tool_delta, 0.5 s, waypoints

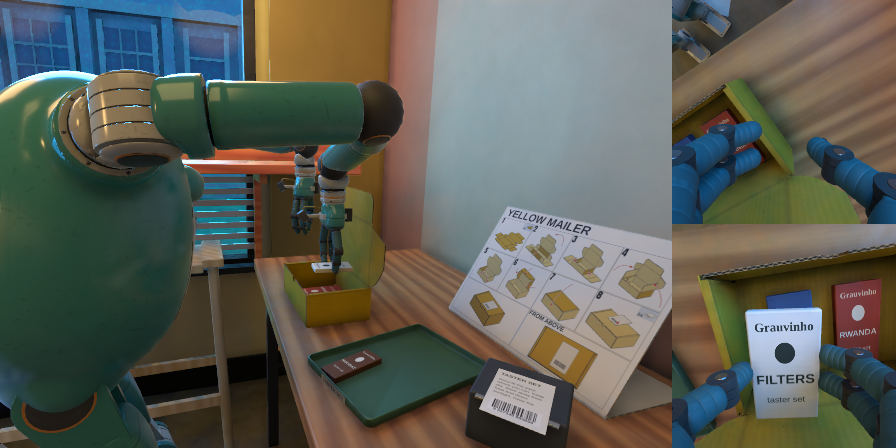R -2 273 877, 1 100 0, -24 1 97, 48, tips 0 -32 145, 12 34 146, -12 33 147. L -85 230 1076, 0 100 1, 28 -1 96, 34, tips 0 26 145, 12 -25 146, -12 -25 146. Base. Camera 401, 1 20 98, 100 -3 0

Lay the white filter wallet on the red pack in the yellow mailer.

R503590538499500490485t500511498i500491499m500491499 L500500500500500500499t500500500i500499500m500499500 B500500500
